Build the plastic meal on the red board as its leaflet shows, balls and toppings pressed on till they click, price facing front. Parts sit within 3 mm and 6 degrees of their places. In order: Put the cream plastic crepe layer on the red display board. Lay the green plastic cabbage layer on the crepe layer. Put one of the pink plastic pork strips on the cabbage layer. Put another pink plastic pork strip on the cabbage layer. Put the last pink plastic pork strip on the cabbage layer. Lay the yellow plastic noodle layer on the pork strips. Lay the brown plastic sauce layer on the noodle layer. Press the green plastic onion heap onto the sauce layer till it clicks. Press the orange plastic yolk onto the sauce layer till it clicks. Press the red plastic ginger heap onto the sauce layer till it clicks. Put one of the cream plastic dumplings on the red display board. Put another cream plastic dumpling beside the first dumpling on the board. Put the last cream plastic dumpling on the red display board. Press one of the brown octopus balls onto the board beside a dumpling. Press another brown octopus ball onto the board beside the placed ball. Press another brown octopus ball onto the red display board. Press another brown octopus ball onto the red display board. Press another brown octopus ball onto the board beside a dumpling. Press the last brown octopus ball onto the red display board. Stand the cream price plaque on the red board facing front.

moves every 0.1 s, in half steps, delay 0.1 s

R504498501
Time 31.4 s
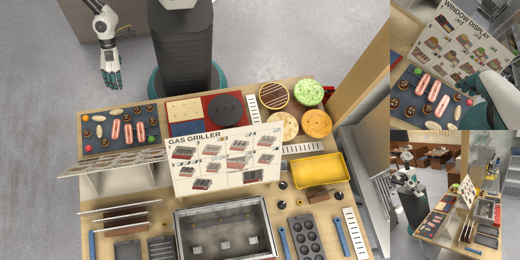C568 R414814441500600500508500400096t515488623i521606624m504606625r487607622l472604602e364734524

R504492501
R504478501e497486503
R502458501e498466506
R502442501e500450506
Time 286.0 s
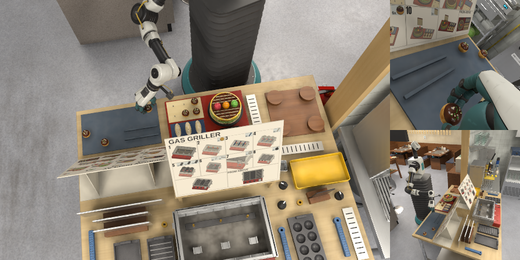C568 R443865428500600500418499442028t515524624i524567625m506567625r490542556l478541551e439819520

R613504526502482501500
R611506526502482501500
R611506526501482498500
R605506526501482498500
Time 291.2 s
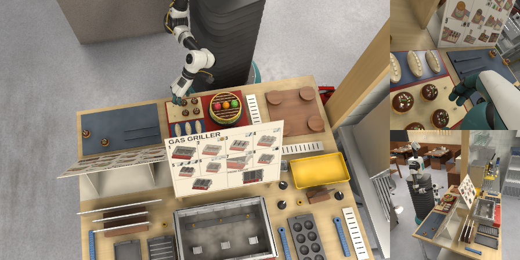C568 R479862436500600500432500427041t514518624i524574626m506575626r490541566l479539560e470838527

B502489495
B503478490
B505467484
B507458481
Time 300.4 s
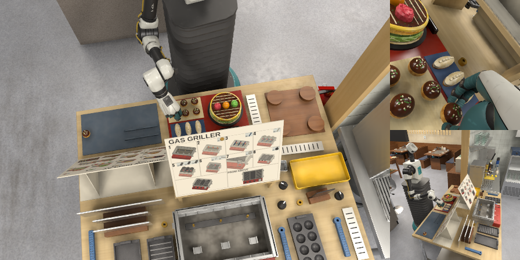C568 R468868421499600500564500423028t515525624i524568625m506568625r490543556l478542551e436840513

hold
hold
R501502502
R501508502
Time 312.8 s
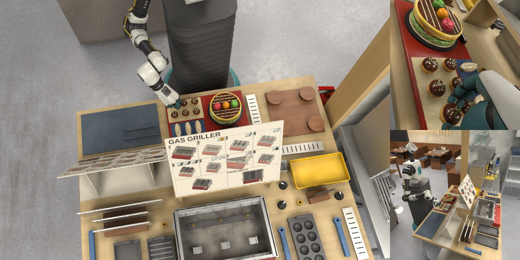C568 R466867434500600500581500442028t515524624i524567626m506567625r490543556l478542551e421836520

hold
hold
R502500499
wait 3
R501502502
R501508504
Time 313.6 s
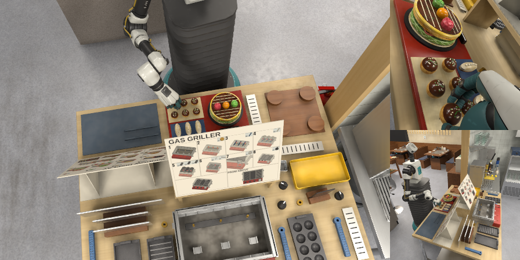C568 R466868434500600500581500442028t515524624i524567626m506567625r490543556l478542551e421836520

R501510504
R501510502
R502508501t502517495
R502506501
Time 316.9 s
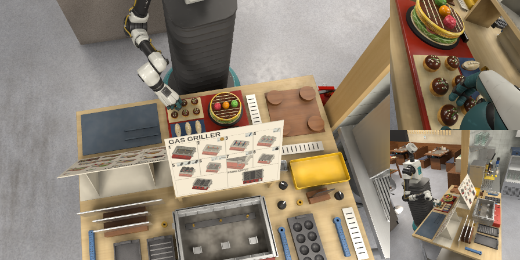C568 R466867435500600500581500442041t515519624i523574625m506575625r490541564l479539558e421836520

R502454501r500499501l500500502
Rr500499501
Rr500499501
Rr500500501
hold
B498502501
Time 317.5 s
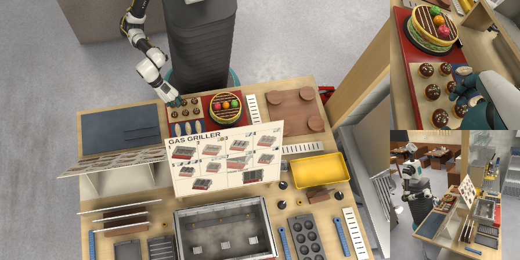C568 R466862435500600500581500442041t515519624i523574625m506575625r490540566l479539560e418835518

B492508505
R503496503 B483517511
B474526516
B468531520
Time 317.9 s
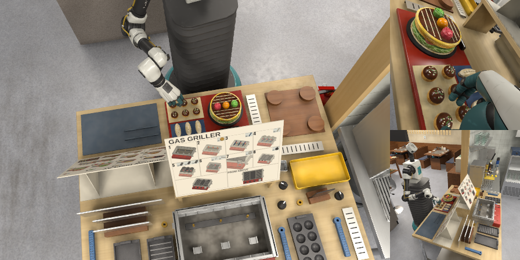C568 R471862439501600501583500444041t515519624i523574625m506575625r490540566l479539560e424835524

B464535522
B464536523
B466533521
B470529519
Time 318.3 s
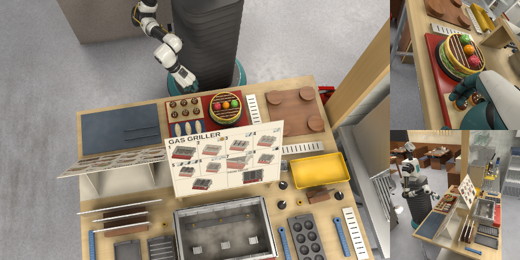C568 R488861458500600500586500449041t515519624i523574625m506575625r490540566l479539560e434835538

B477523515
B486515509
B495507504
B501505507
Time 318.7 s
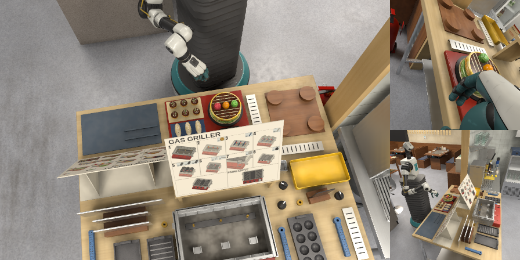C568 R497861469500600500588500453041t515519624i523574625m506575625r490540566l479539560e439834544

B506509517
B509516528
B512522539
B514529549
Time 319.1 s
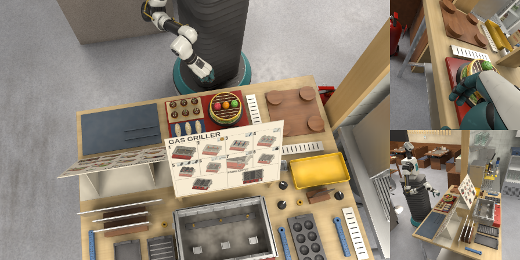C568 R508862466501600501591500458041t515519624i523574625m506575625r490540566l479539560e450835538

B516535559
B518539566
B520542572
B521545577
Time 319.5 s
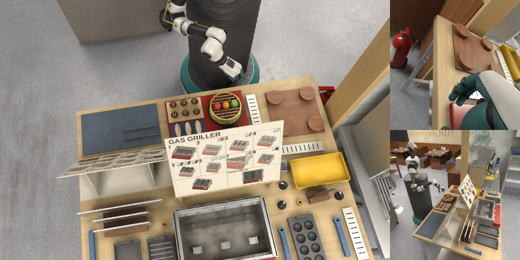C568 R547861468500600500597500475041t515519624i523574625m506575625r490540566l479539560e477835527

B522547580
B522546580
B522546579
B521546577
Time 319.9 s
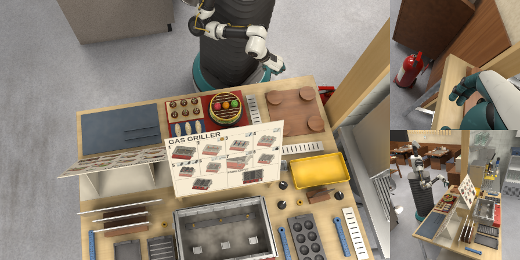C568 R595862479500600501600500498041t515519624i523574625m506575625r490540566l479539560e513835520

B520543573
B518538566
B516534559
B514529550
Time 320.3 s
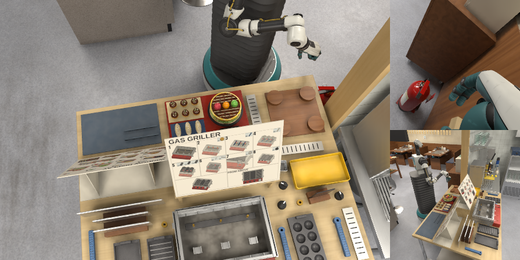C568 R635862499500600500598500519041t515519624i523574625m506575625r490540566l479539560e544834521

B512524540
B509518530
B505510518
hold
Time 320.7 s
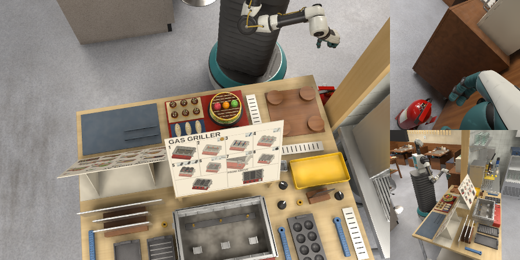C568 R653862512499600500595500530041t515519624i523574625m506575625r490540566l479539560e558834524

hold
hold
hold
hold
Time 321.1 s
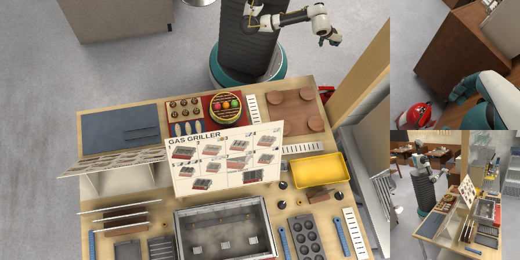C568 R653862512500600501595500530041t515519624i523574625m506575625r490540566l479539560e558834524

hold
hold
hold
hold
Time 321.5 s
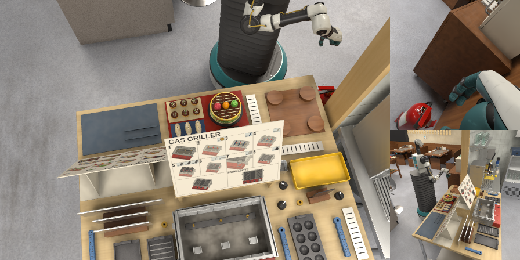C568 R654861513500600500595500530041t515519624i523574625m506575625r490540566l479539560e558835524

hold
hold
Rt500499501i500502501m500498499
Rt499492502i498510502m500487493
Rt499481501i495521501m499473475
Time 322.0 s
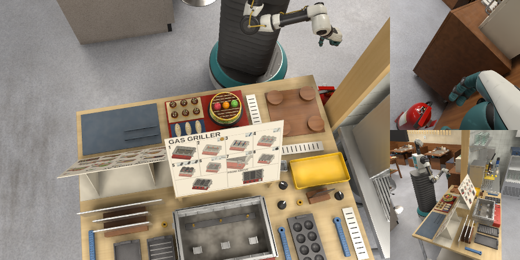C568 R654862513500600501595500530042t515518625i523576626m506573624r490540566l479539560e558835524

Rt500474499i493525498m500473464
Rt501478497i495519496m499486465
Ri496510497m501496479
Rm501499489
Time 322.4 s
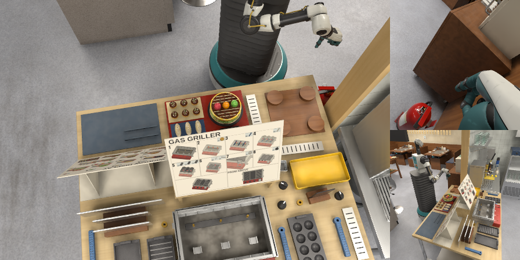C568 R654862513500600501595500530068t515491624i517603625m505544583r490540566l479539560e558835524

Rm501499494
hold
Rt500504501i500499500m500500498
R489496495495508503500t500507502i500497501
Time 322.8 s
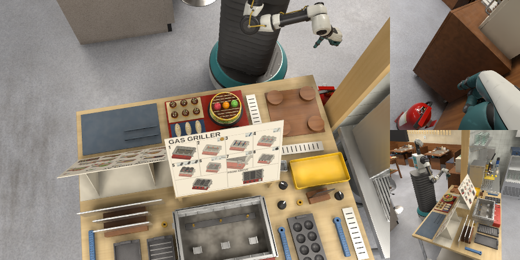C568 R654862513500600501595500530071t515488623i515606624m506543575r490540566l479539560e558835524

R472496482490522508500t500515503i500488503m500500497r500500498l500500498
R452496471482536512500t499500500i499500500m500500499r499500500l501500500
R438498461477548515500i500504499m500500501r500500501
R429498454474554514500i500507498l500500501
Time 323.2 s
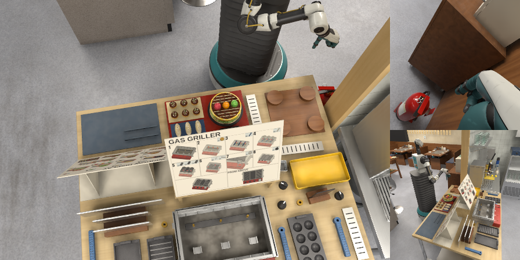C568 R647861508494600493599507513059t515496625i515597626m506543573r490540565l479539559e551834526

R427498449470556511500
R430496446471556509500
R431498442471558507500
R434498439472558503500
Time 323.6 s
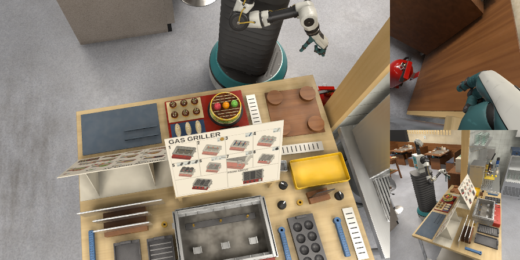C568 R631861496481596479595512472066t515492624i515601625m506544575r490540566l479539560e542832529

R436498435473558499500
R439498432474558495500
R444498429476558489500
R449496428477558484500
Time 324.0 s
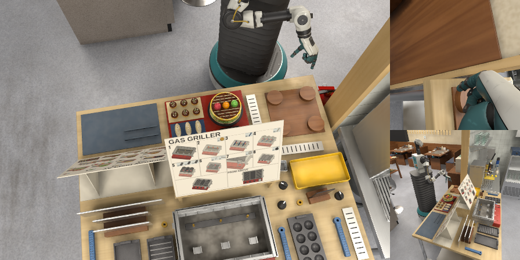C568 R618861483474592472576502436066t515492624i515602625m506544575r490540566l479539560e534827526

R455494428478556480500
R462494426481556478500
R466494425482554474500
R470492426484552469500
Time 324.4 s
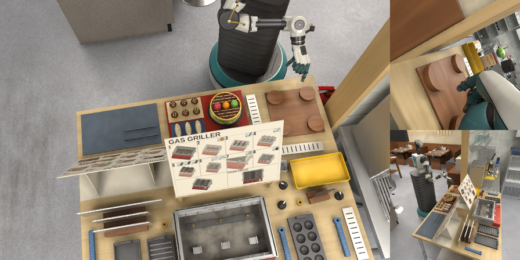C568 R609860467476592470544483412066t515492624i515602625m506544575r490540566l479539560e530818516

R473490424484552467500
R479490424485550463500
R483490425488548461500
R487490426486546461500
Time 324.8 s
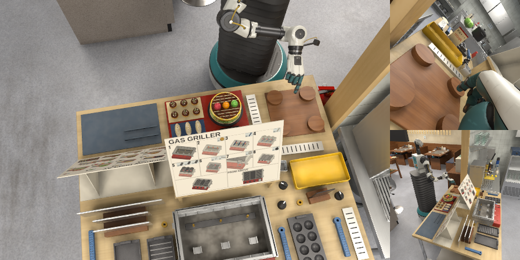C568 R604859451488594467505468406066t515492624i515602625m506544575r490540566l479539560e531809506

R489488425486546459500
R493488424484546459500
R495488424485544457500
R499490425483542456500
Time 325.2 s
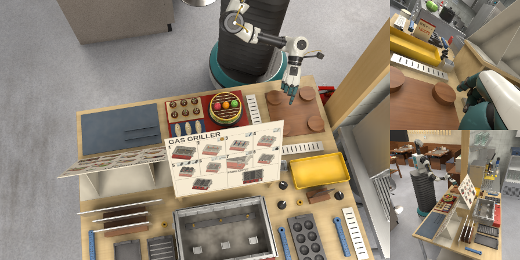C568 R603857435504591460465463414066t515492624i515602625m506544575r490540566l479539560e535809503

R500488423483542456500
R502488422482542458500
R507486421482540458500
R509486420480542457500
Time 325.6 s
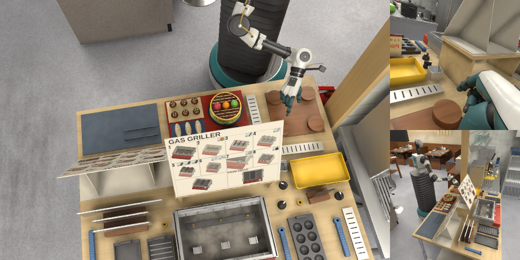C568 R603855418517583447432471433066t515492624i515602625m506544575r490540566l479539560e546814503

R511486418478542457500
R513486419478542459500
R516486417477540461500
R515486427480536466500
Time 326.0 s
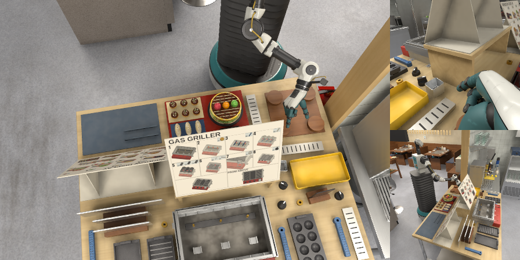C568 R605853400521568430409487460066t515492624i515602625m506544575r490540566l479539560e566819502

R514488446484528473500
R509490467490518483500
hold
R500494500498502499500
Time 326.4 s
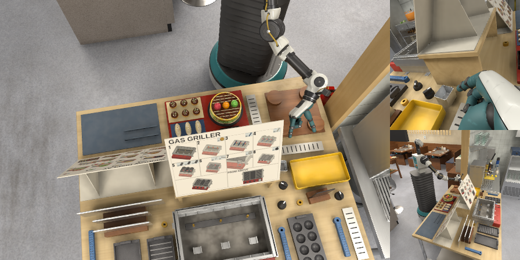C568 R608851389519558421403500477066t515492624i515602625m506544575r490540566l479539560e580817500

hold
hold
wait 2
R499496504
R498494506
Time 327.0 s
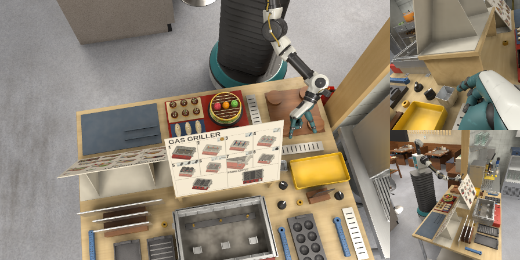C568 R608851389518558420403500477066t515492624i515602625m506544575r490540566l479539560e581817500

hold
hold
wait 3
Re497506497
R499494504e493512494
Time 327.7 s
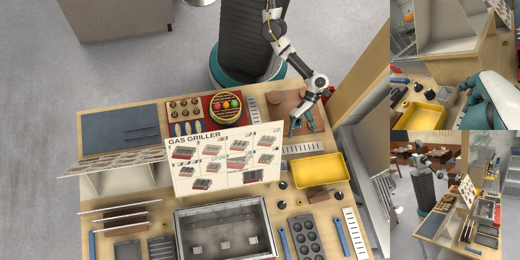C568 R608851390518558420403500477066t515492624i515602625m506544575r490540566l479539560e580817500

Re489520493
R499492502e488520491
Re489524489
R499492502e487528488
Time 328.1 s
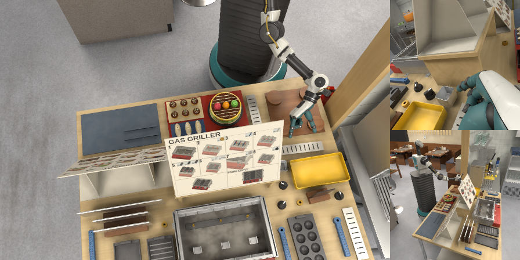C568 R608851390518558420403500477066t515492624i515602625m506544575r490540566l479539560e577822499

Re485530486
Re486530484
Re486528484
Re486528484
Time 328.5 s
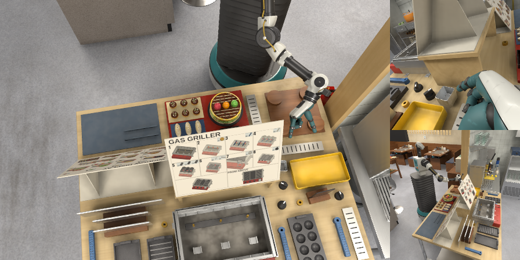C568 R608850390518558420403500477066t515492624i515602625m506544575r490540566l479539560e574828496

Re486526484
Re486526482
Re486526482
R499496502e488522482
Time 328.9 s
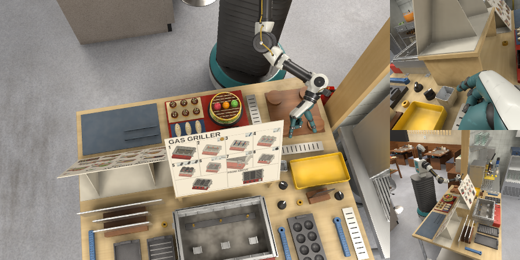C568 R608850390518558420403500477066t515492624i515602625m506544575r490540566l479539560e570834492

Re490518485
Re491514487
Re492512490
hold
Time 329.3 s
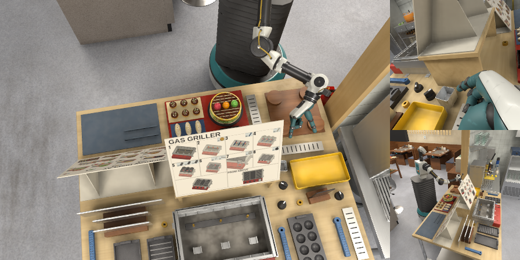C568 R608850390519558420403500477066t515492624i515602625m506544575r490540566l479539560e568837489

R499498504e497506495
hold
hold
hold
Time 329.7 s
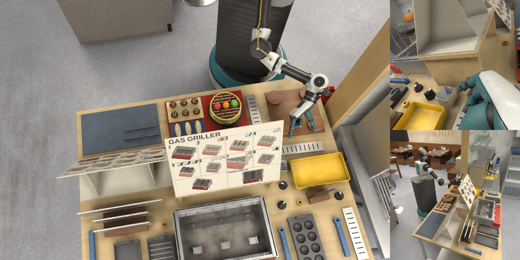C568 R608851390518558420403500477066t515492624i515602625m506544575r490540566l479539560e567838489

hold
hold
hold
B501499500
B504492500
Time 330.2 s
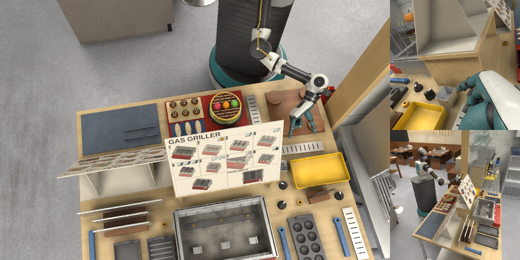C568 R608850390518558420403500477066t515492624i515602625m506544575r490540566l479539560e567838489

B510481500
R499502496 B516468500
B522458500
B526450500
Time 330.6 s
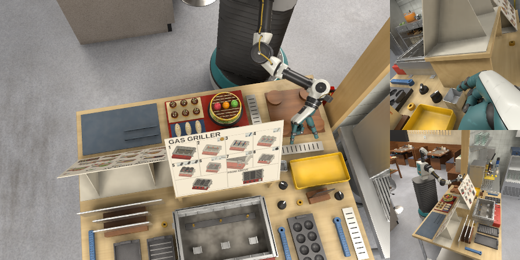C568 R609850376519557420403500477066t515492624i515602625m506544575r490540566l479539560e569838475

B528446500
B528446500
B527448500
B524455500
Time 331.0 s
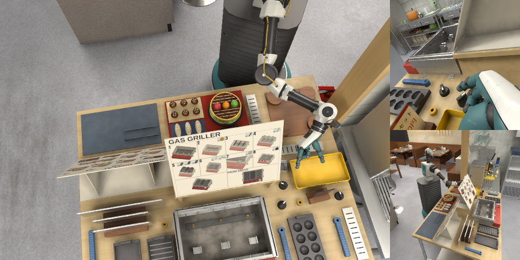C568 R613851350518558420403500477066t515492624i515602625m506544575r490540566l479539560e573838450

B519464500
B513475500
B506489500
hold
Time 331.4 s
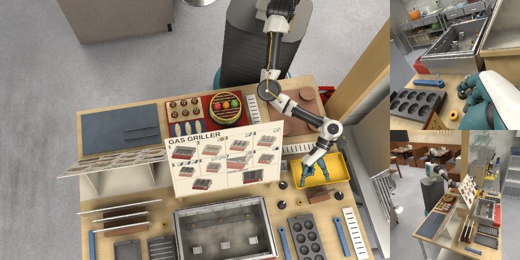C568 R615851337518558421403500477066t515492624i515602625m506544575r490540566l479539560e574837437

hold
hold
hold
hold
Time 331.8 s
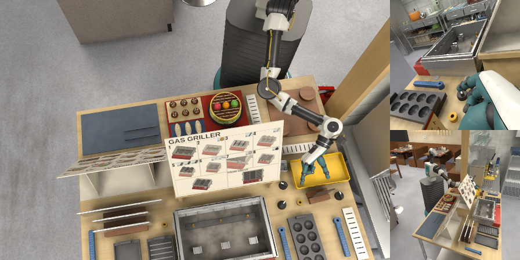C568 R615850338518558420403500477066t515492624i515602625m506544575r490540566l479539560e574838437

hold
hold
hold
hold
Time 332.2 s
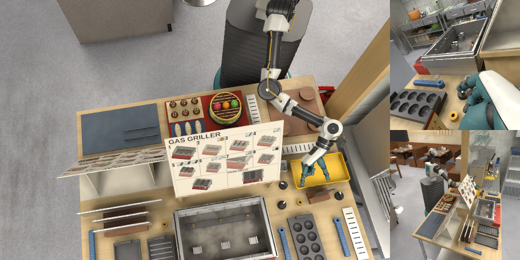C568 R615850338518558420403500477066t515492624i515602625m506544575r490540566l479539560e574838437

hold
R513502497
R529506491
R540510490500498500500
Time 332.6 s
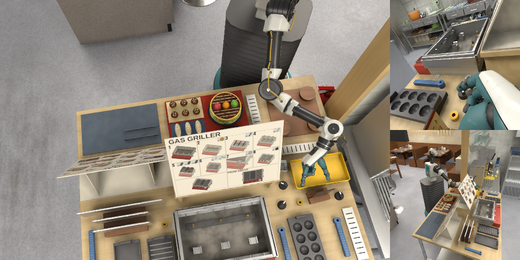C568 R617851337518558420403500477066t515492624i515602625m506544575r490540566l479539560e580840438

R540510490
R530512487
R521512485
R511512482
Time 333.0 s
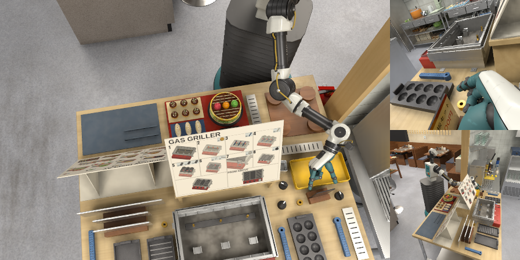C568 R624855334519558421403499477066t515492624i515602625m506544575r490540566l479539560e592842440

R505510481
R503512482
R503512482498500499500
R503512482
